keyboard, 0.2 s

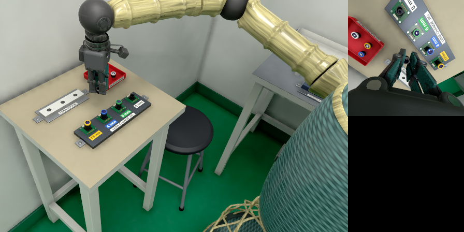R -147 592 679, -1 100 0, -8 0 -100, 13. Base. Camera 1480, 11 71 70, 99 -15 0

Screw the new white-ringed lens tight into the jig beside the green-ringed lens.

> d43 w16 q7 x5
